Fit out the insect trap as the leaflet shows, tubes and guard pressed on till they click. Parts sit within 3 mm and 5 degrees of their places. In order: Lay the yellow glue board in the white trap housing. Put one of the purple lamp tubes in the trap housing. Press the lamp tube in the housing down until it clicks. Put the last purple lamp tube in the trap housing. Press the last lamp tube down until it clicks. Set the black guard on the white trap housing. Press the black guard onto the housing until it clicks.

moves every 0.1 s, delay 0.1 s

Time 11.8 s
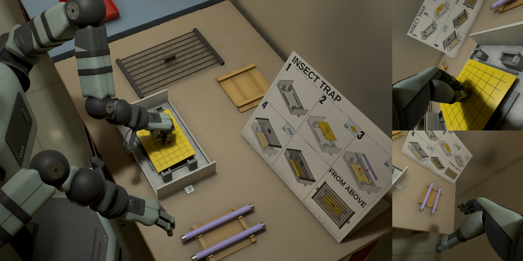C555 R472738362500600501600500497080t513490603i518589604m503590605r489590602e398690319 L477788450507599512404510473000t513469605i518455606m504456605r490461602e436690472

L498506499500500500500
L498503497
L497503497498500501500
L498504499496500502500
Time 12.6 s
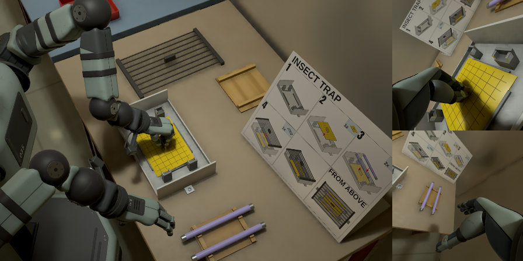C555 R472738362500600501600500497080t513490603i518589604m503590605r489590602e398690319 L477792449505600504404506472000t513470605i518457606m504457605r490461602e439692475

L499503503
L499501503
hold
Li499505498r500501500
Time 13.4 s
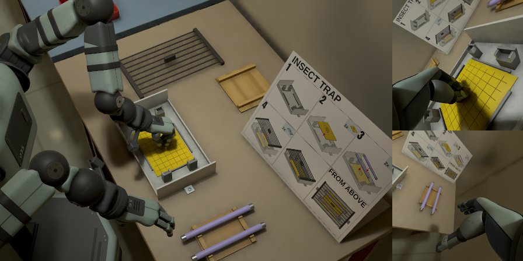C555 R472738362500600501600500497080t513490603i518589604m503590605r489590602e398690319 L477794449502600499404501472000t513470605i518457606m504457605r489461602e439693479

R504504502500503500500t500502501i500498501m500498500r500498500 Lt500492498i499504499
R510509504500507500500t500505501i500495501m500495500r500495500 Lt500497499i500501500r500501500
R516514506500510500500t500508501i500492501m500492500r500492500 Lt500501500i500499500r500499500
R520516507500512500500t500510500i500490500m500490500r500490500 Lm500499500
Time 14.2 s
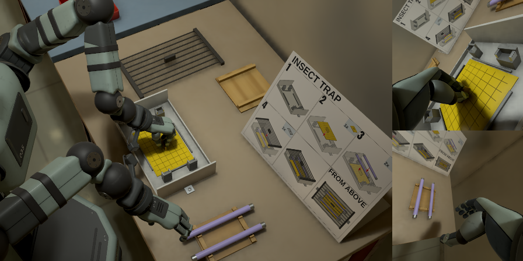C555 R485748365500600500596500473058t513504604i518574605m503575605r490575602e411687330 L477794449502600499404501472004t513473606i518457606m504455605r489460603e439693480

R528523508499517500500t501522497i500488499m500495499r500495500 L500468504500501500500t499507499i500485500m500490501r500487500
R528524508499517499500t500501500i500499500m500498500r500499500 L502463509500502500500t499508499i500488499m500488501r500484500e483481523
R528525509500517499500t500500501i500499500m500498500r500497500 L506464522500505500500t499509499i500489499m500488500r501489499e480485538
R529525509500518500500t499493501i500502500m500497500e531516543 L510468535500507500500t500510500i500491499m500488500r500489500e478490550
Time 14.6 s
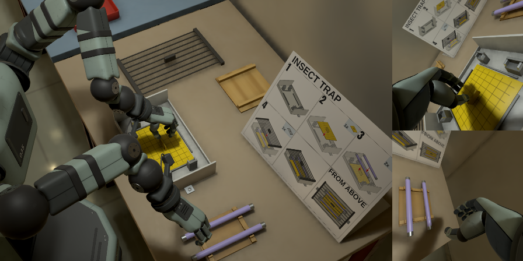C555 R498759368500600500586500450034t513520604i518564605m503568605r490568602e425688345 L478782451502600499404501473021t513478605i518443606m503445605r489448603e434686485

R529524509500518500500m500498500e528518547 L512475544500509501500t500507500m500492500r500490500e477498556
R528522509499517499500i500499500 L513480548500510501500t500504500m500496500e477505557
R527523508499516499500 L514481549500510500500t500501500e475510555
R525522506500515500500e520533546 L515482548501510500500e476513547
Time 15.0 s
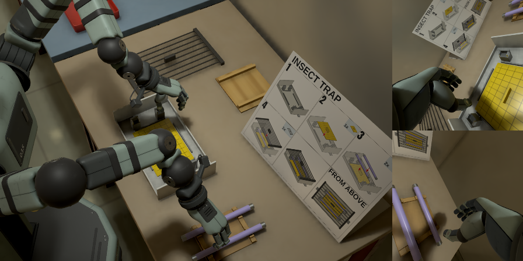C555 R510769371500600500571500429041t512513605i518566605m503566605r490566602e438696363 L483771468501600499401501485040t512487605i518435605m503434605r489435602e424684508

R520521504500512500500 L514483547501510501500
R514518504500509499500 L514482546500510501500
R507517501500505499500 L512483542500509500500
R502514499 L510487537501508500500
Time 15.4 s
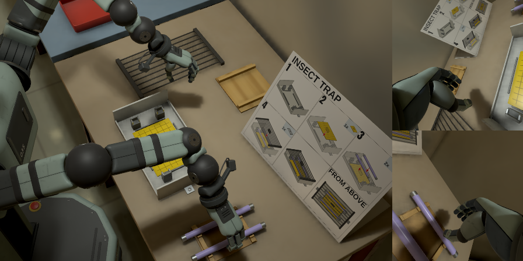C555 R520779374499600500557500418041t512513605i518566605m503566605r490566602e445709379 L491763488500600499400500500040t512487605i518434605m503434605r489434602e414689527

R499508498 L507497526501506500500
L505505514501504500500
L502507506
hold
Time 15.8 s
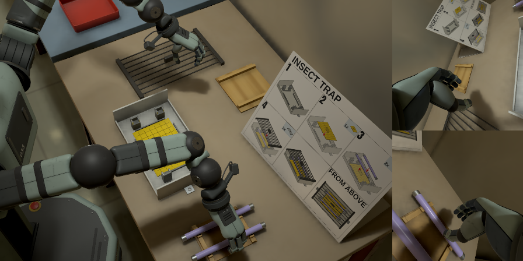C555 R521783374500600500555500417041t512513605i518566605m503566605r490566602e446712380 L495762500500600500400500509040t512487605i518434605m503434605r489434602e410693533

hold
hold
hold
hold
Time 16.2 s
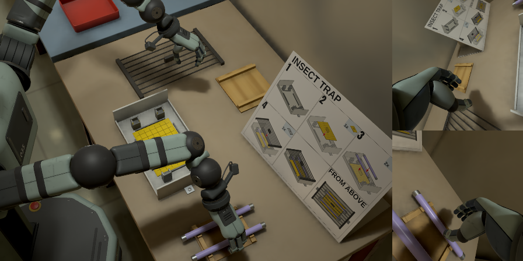C555 R521783374500600500556500417041t512513605i518566605m503566605r490566602e446712380 L495763501500600500400500509040t512487605i518434605m503434605r489434602e410694533

R498499498 L499499498
L499498497
R498499498
L498499498
R498499499
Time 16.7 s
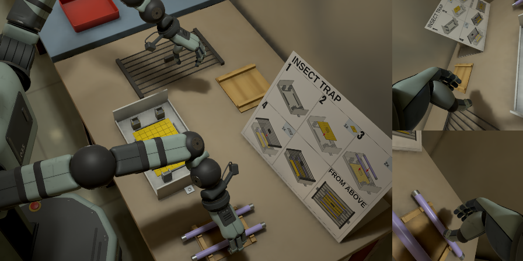C555 R520783374500600500556500417041t512513605i518566605m503566605r490566602e446712380 L495762500500600500400500509040t512487605i518434605m503434605r489434602e410693532

hold
R499502500t500503500i500497500m500497500r500497500
R501510502t500505500i500495500m500495500r500495500
R502517504i500495500r500495500
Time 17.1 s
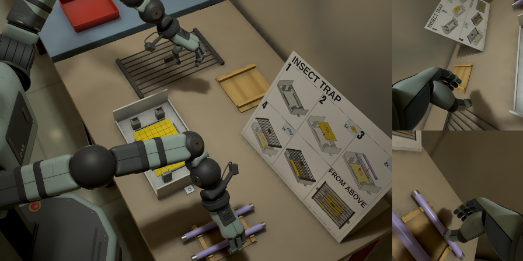C555 R520783374500600500555500417040t512513605i518565605m503566605r490565602e446712380 L495763500500600500400500509040t512487605i518434605m503434605r489434602e410693533

R502520503t500505500i500495500m500495500r500495500
R501519502t500505500i500495500m500495500r500495500
R499516500i500495500m500495500r500495500
R498511499t500505500i500495500m500495500r500495500
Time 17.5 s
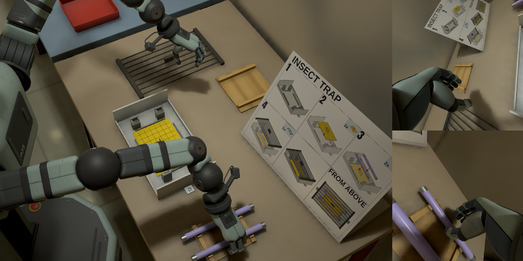C555 R522791375500600500555500417028t512519605i518559605m503559605r490559602e447718382 L495763500500600500400500509040t512487605i518434605m503434605r489434602e410693533

R498505499t500505500i500495500m500495500r500495500
Rt500505500i500495500m500495500r500495500
Rt500505500i500495500m500495500r500495500
Rt500505500i500495500m500495500r500495500
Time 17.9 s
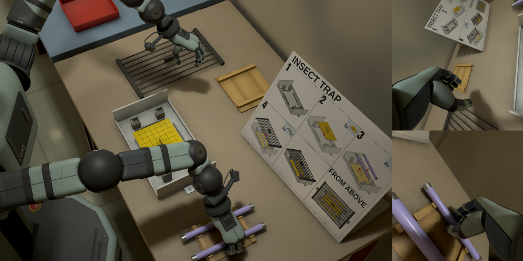C555 R522794375500600500555500417016t512524605i518553605m504553605r490553602e448720382 L495763500500600500400500509040t512487605i518434605m503434605r489434602e410693533

Rt500500499i500499500m500495500r500494500
Rt500500499m500495500r500494500
Rt500506499i500496499m500500499
Rt501512497i500494498m500500499
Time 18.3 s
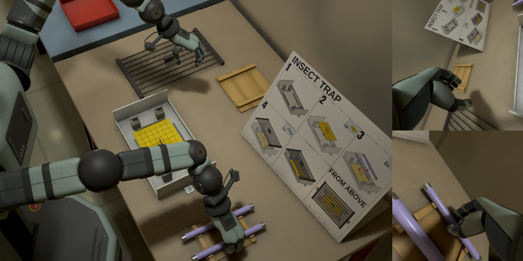C555 R522794375500600500555500417013t512524605i518551606m503549606r490547603e448720382 L495763500500600500400500509040t512487605i518434605m503434605r489434602e410693533

hold
hold
Rt500509498r500497499
Rm500498499
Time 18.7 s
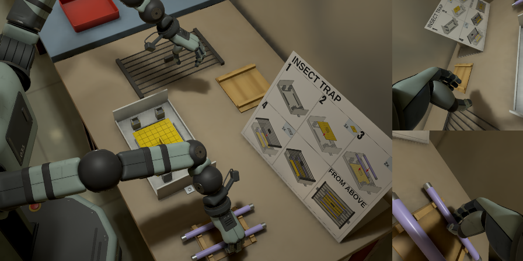C555 R522794375500600500556500417011t513526605i518551606m503550605r489546603e448720382 L495763500500600500400500509040t512487605i518434605m503434605r489434602e410693533

hold
hold
R498489499
R498478500
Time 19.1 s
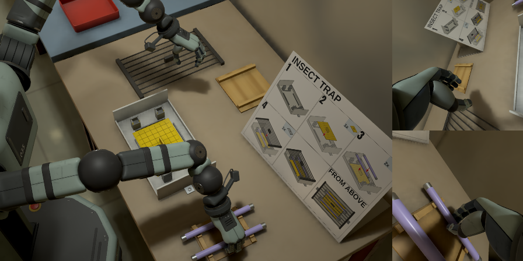C555 R522794375500600500556500417012t513526605i518550605m503549605r489546603e448720382 L495763500500600500400500509040t512487605i518434605m503434605r489434602e410693533

R495471505500497500500
R492471513499492500500
R488478521499487500500
R485489528499484500500
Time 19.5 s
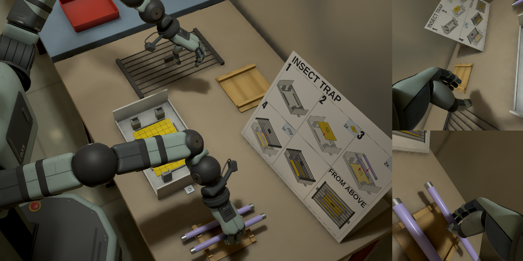C555 R521783378500600499560500420012t513525605i518550605m503549605r489546603e446712382 L495763500500600500400500509040t512487605i518434605m503434605r489434602e410693533

R484494532499482501500
R484494532499481501500
R484493532499481501500
R483493532500481500500
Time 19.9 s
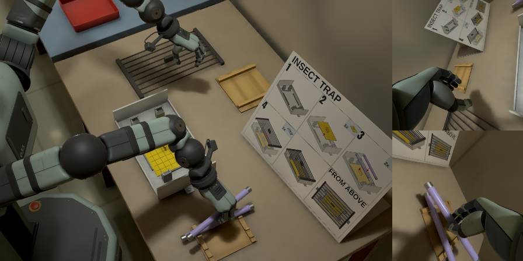C555 R515780391499600497578499437012t513525605i518550605m503549605r489546603e442703381 L495763500500600500400500509040t512487605i518434605m503434605r489434602e410693533

R483494532500481500500
R484494531499482501500
R484494532499481501500
R484494532499481500500
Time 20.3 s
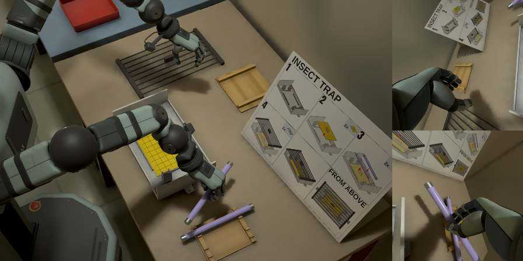C555 R509777405500600496592499461012t513525605i518550605m503549605r489546603e438696381 L495763500500600500400500509040t512487605i518434605m503434605r489434602e410693533

R484494532499481501500m500499500r501497498e496495503
R484493532499482501500
R484494531499482501500
R484494532499481500500
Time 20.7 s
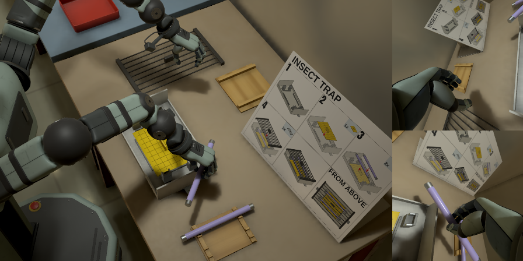C555 R503775419500600494599499488012t513525605i518550605m503549605r489545602e436693383 L495763500500600500400500509040t512487605i518434605m503434605r489434602e411693532

R484494532499481500500
R483493532499481501500
R483494531499482501500
R484494532500482500500
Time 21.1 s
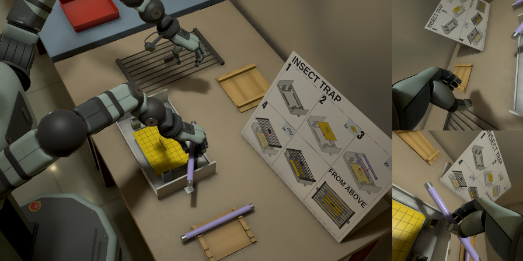C555 R496773433502600492599500515012t513525605i518550605m503549605r490545602e434690386 L495763500500600500400500509040t512487605i518434605m503434605r489434602e411693532

R484494532500481500500
R484494531499481501500
R484496531499482501500
R485501529499483500500
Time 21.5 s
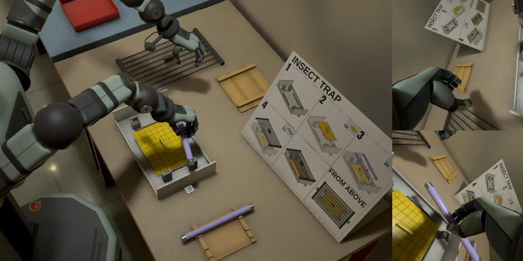C555 R490770447503600491591501542012t513525605i518550605m503549605r490545602e432689390 L495763500500600500400500509040t512487605i518434605m503434605r489434602e411693532

R489512520499488500500
R493522511500493500500
R497523504
R499517500
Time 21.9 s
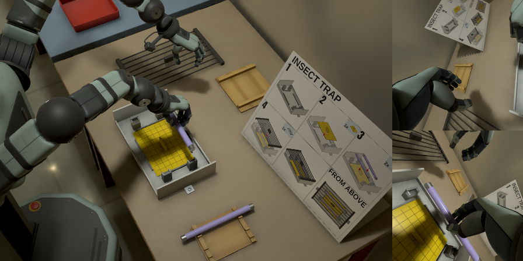C555 R486775457505599490582502558012t513525605i518550605m503549605r490545602e433692394 L495763500500600500400500509040t512487605i518434605m503434605r489434602e411693532

R499508499500500500500
R498502499
Rt498509498r500499499
hold
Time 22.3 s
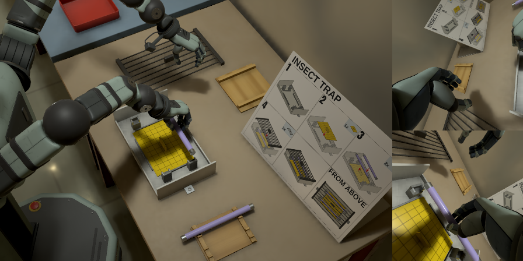C555 R486780457505599490581502558012t513525605i518550605m503549605r490545602e434694395 L495763500500600500400500509040t512487605i518434605m503434605r489434602e411693532

hold
R497503498501497500500
R494507498501494501500
R495509498501495501500
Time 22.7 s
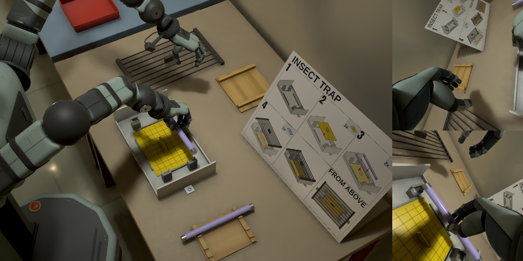C555 R486780457505599491580501559012t512525605i518550605m503549605r489546602e434694394 L495763500500600500400500509040t512487605i518434605m503434605r489434602e411693532

R497509498
R498508499e506508500
R498506501t500510497
R499505501501500500500
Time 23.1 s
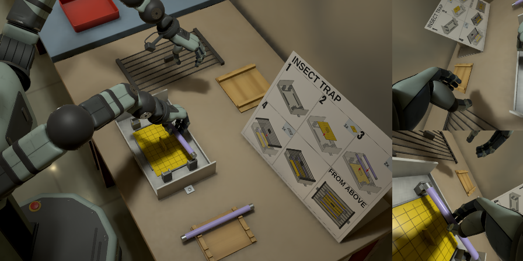C555 R484784457504600492578502563012t512525605i518550605m503549605r489546602e436697393 L495763500500600500400500509040t512487605i518434605m503434605r489434602e411693532

R498505501502500501500 L499499499
R498504500504500502500
R498506499505500502500
R499508498505500503500
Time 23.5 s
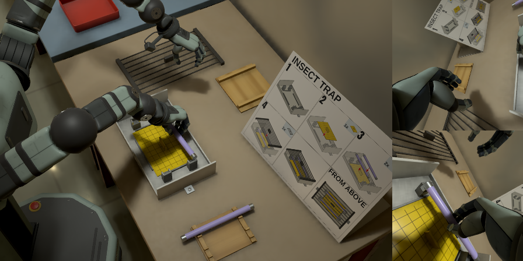C555 R484786458503600495578501563011t512526605i518550605m503549605r489546602e438698392 L495762500500600500400500509040t512487605i518434605m503434605r489434602e411693532

R499509497504500503500
R500506498503500502500
R500501498
hold
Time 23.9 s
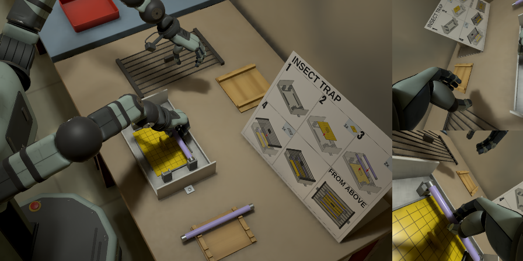C555 R484789458500600501578500563011t512526605i518550605m503549605r489546602e440701389 L495763500500600500400500509040t512487605i518434605m503434605r489434602e411693532

hold
hold
hold
hold
R499498499t500507498i499496499r500499500
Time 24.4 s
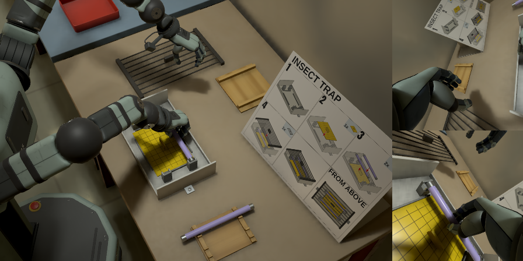C555 R485789457500600501578499563011t512526605i518550605m503549605r489546602e440701388 L495763500500600500400500509040t512487605i518434605m503434605r489434602e411693532

Rt500502500i500499500r500499500
Rt500499500i500501500m500501500r500501500
hold
Rt500499500i500501500m500502500r500501500
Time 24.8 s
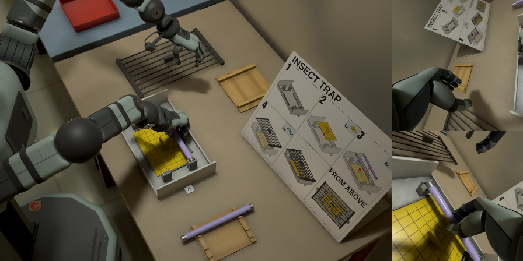C555 R484789457500600501578499563013t513525605i518551606m503550605r489547602e440701388 L495762500500600500400500509040t512487605i518434605m503434605r489434602e411693532

Ri500501500r500502500
R499498499500501500500t500497500i500503500m500503500r500503500
R499496500500503500500t500495500i500506500m500507500r500508500
R499492499i500505500r500509500
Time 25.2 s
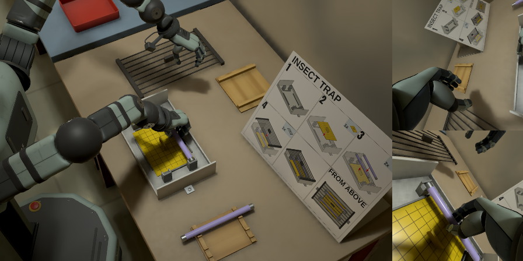C555 R485788457500600501578499562017t512523605i518554606m503552605r489549602e440700388 L495763500500600500400500509040t512487605i518434605m503434605r489434602e411693532

R499488497499500500500t500498500
R496489493500494500500r500504500
R493492490500489499500
R493497489500487500500t500501500
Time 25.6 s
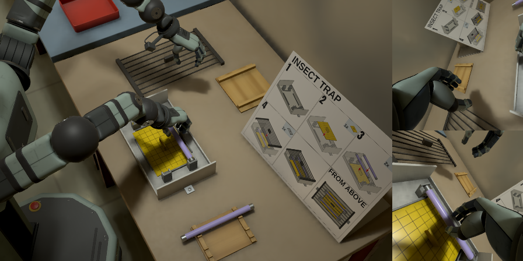C555 R484784456500600501576499565025t512520605i518558606m503558605r489557602e439698387 L495763500500600500400500509040t512487605i518434605m503434605r489434602e411693532

R494501490500488500500
R496506494500493500500
R497509498
R498511499
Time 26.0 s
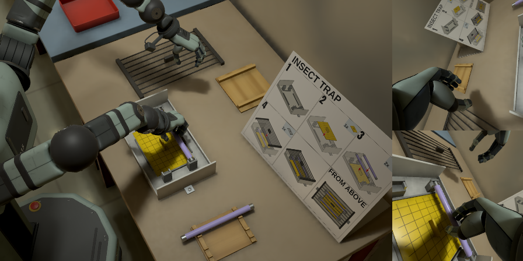C555 R482785453501600501566499575024t512521605i518557605m503558605r489558602e439697381 L495762500500600500400500509040t512487605i518434605m503434605r489434602e411693532

R498515498i500502500
R498517497
R497518497i500505502
R496518496i500506503
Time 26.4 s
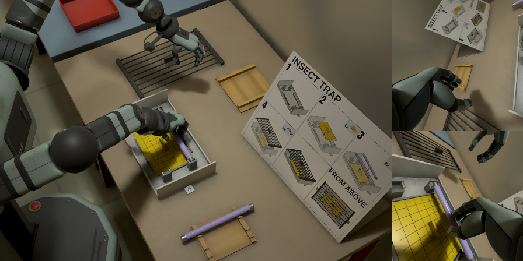C555 R483786454502600503567496574022t512521605i517553603m503558605r489558602e440698381 L494762500500600500400500509040t512487605i518434605m503434605r489434602e411693532

R496517495i500508504
R496511495i501510504
R496505495i501511504
R497500497497501502500i501511503
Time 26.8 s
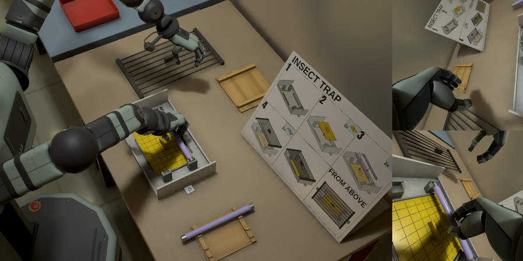C555 R482785454502600503567497575022t512521605i517554604m503558605r489558602e440698381 L494762500500600500400500509040t512487605i518434605m503434605r489434602e411693532

R499496499498503501500i501510502
R502496504499508501500
R505498509499512500500i500501500
R505502510499513500500i499495499
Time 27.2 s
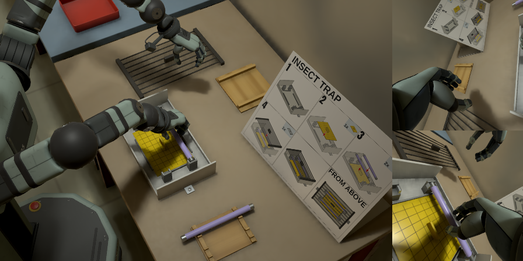C555 R483784454500600501572499569027t512521605i518564607m503558605r489558602e439697383 L495763500500600500400500509040t512487605i518434605m503434605r489434602e411693532

R504506508500511500500i499494499
R502505503500507500500
Ri500498499
R500499499
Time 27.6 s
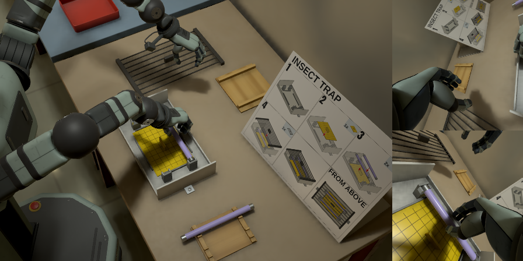C555 R485786457500600500581500559024t512521605i517558606m503558605r489558602e438699390 L495762500500600500400500509040t512487605i518434605m503434605r489434602e411693532

hold
Rt500503500i500498500m500498500r500498500
R499503500t500506499i500496500m500495500r500495500
R499506500t500506499i500496500m500495500
R499506499501501500500t500506500i500495500m500495500r500495500
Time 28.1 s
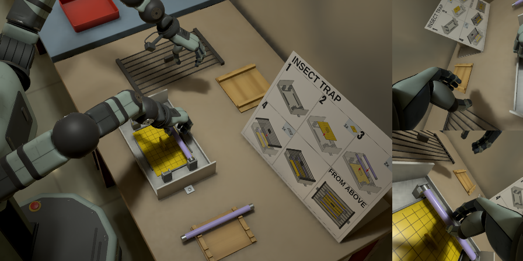C555 R485787458500600500581500559020t513523605i518556605m503556605r489556602e439699390 L495762500500600500400500509040t512487605i518434605m503434605r489434602e411693532

R499504499t501500500i500495500m500495500r500495500
Rt500499500i500495500m500495500r500495500
Rt500500499i500495500m500495500r500495500
Ri500500499m500495500r500495500
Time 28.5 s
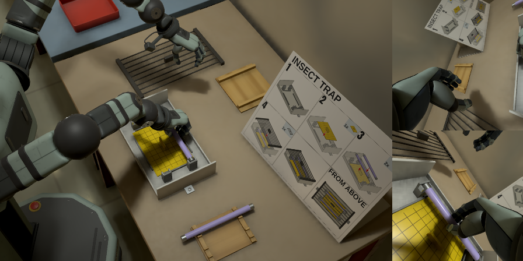C555 R485788458500600501581500558014t513524605i518551605m503550605r489550602e439700390 L495762500500600500400500509040t512487605i518434605m503434605r489434602e411693532

Ri500501500m500494500r500495500
R499498499t500503499i500498499m500499499r500495500
R499497499t500508498i500495499m500498498
R499496499t501510498i500494499r501498499
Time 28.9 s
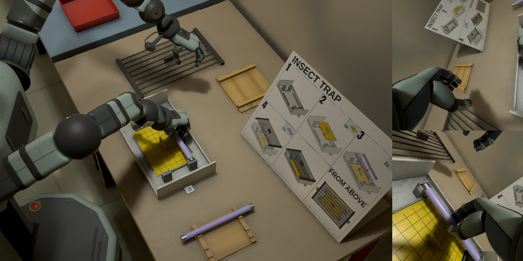C555 R485788458500600501581500559013t513523604i518550605m503547606r489545603e439700390 L495763500500600500400500509040t512487605i518434605m503434605r489434602e411693532

Rr501497499
R499496499500500499500t500509498
Rt500508498r500498499
Rr500498499
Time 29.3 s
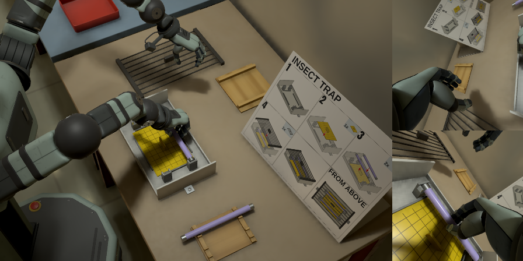C555 R485788458500600501581500559011t513524605i518549606m503547605r489544603e439700390 L495763500500600500400500509040t512487605i518434605m503434605r489434602e411693532

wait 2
R499498499t500504499i500498499m500499499r500499500
R499499499t500499500i500501500m500500501r501500500
Rm500501500r500501500
R499498499t500499500i500501500m500501500
R499490499i500501500m500502500r500502500
R499480498t500499500i500502500m500502500r500502500e497493495
